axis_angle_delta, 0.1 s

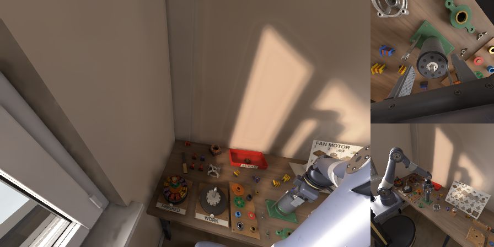R 425 -226 163, 0 0 -100, -89 46 0, 70. Base. Camera 25 179 764, 77 24 -59, 30 -95 0

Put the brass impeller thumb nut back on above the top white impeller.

position: 0.0 0.1 3.6; rotation: -0.12 -0.15 0.98 0.3
base: 0.0 0.0 0.0
